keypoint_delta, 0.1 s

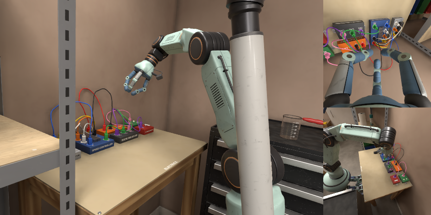R -131 114 956, -51 82 -26, -73 -57 -38, 23, tips 0 -19 147, 17 10 147, -17 10 147. Base. Camera 356, 1 19 98, 100 -8 0

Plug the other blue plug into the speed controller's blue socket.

done
